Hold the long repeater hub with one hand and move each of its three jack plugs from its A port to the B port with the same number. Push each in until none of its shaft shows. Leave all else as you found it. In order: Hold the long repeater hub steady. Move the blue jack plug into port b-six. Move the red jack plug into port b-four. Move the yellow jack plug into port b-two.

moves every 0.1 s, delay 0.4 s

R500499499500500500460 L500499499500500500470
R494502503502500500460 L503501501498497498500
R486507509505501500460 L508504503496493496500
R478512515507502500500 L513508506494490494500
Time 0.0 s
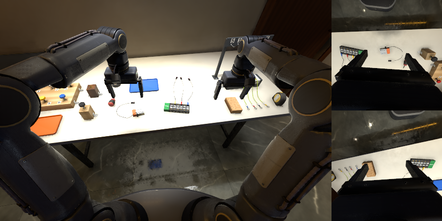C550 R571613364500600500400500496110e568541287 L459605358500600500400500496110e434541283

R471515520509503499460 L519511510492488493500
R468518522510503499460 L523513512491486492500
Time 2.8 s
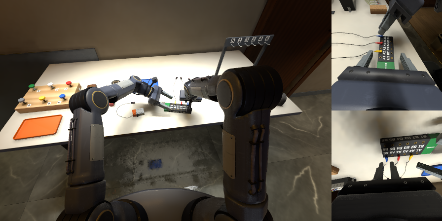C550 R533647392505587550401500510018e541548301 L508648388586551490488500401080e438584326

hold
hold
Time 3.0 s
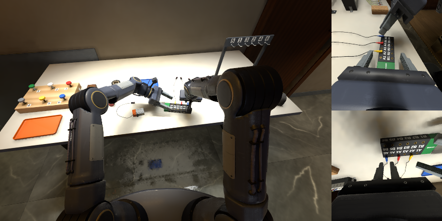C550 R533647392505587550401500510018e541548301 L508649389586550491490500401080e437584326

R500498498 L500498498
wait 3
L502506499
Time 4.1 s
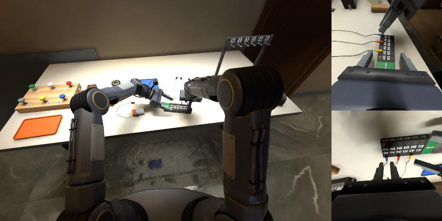C550 R533647392505587550401500510018e541548301 L509652388586550491489500401080e438585327

hold
hold
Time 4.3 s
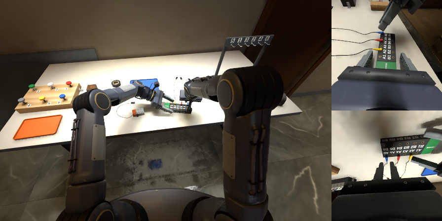C550 R533647392505587550401500510018e541548301 L511655388586550491490500401080e439587328

L500499499500500500460
L500499499500500500460
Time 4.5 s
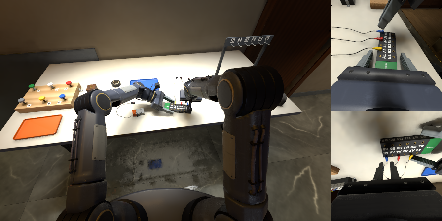C550 R533647392505587550401500510018e541548301 L511657388586550491490500401080e439588328

L500499499500500500460
L500499499500500500460
L500499499500500500460
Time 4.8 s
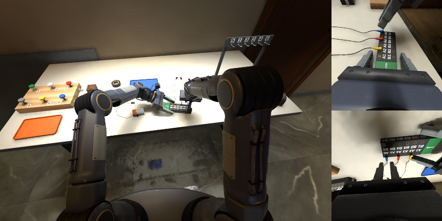C550 R533647392505587550401500510018e541548301 L511657388586550491490500401080e439589328

L500499499500500500490
L500499499500500500490
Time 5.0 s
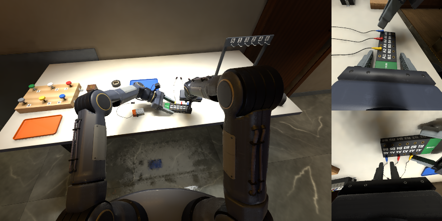C550 R533647392505587550401500510018e541548301 L511657388586550491490500401070e439589328

L500499499500500500490
hold
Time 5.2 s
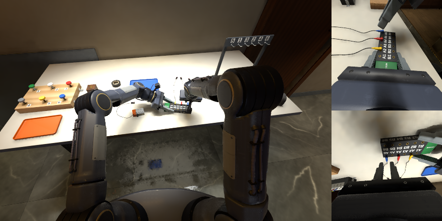C550 R533647392505587550401500510018e541548301 L511657388586550491490500401055e439589328

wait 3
R500504499 L500502499
R500509499 L500504499501500501500
R500512500 L500507499
R500511500 L499509499501500502500
R500508500 L499511499
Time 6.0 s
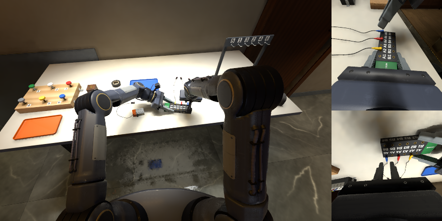C550 R533647392505587550401500510018e541548301 L511657388586550491490500401055e439589328

R500506499 L499512499
hold
